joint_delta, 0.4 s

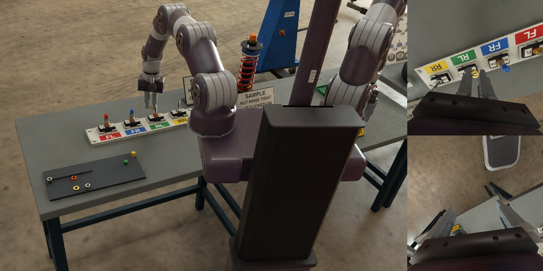R joints 40 16 22 127 0 15 -40, 270 -366 229, 0 0 -100, 0 100 0, 94. L joints 19 57 22 66 -1 35 -27, 515 343 108, -1 1 -100, 16 99 1, 18. Torso joints 889. Base. Camera -859 378 1013, 78 -15 -60, -12 -99 9

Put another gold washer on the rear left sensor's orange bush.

R501500500501501500498500 L468544472447506535527497 B500500500
